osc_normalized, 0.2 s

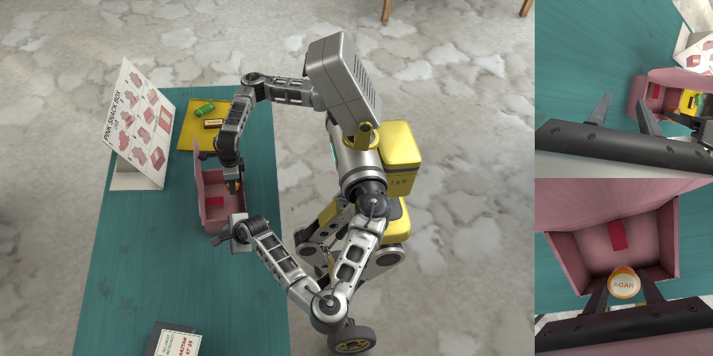R 414 -87 112, 0 0 -100, 3 -100 0, 49. L 436 141 149, 36 -42 -83, 2 -89 46, 44. Base. Camera 386 942 1422, -5 -62 -78, -100 10 -1

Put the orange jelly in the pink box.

[0.003, -0.003, -0.189, 0.000, 0.000, 0.000, 0.13, 0.000, 0.000, 0.000, 0.000, 0.000, 0.000, 0.21, 0.000, 0.000, 0.000]
